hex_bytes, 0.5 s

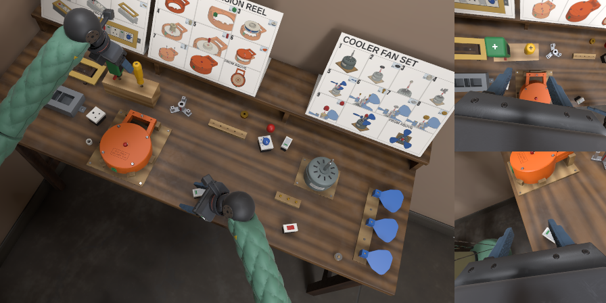R -16 1100 359, -63 69 36, 51 1 86, 72. L -247 930 717, 24 95 22, 84 -8 -54, 72. Base. Camera 1201, 8 90 42, 100 -9 0

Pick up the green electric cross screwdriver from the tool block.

8037FF8038008008005949C74E28819464BD575584800800800
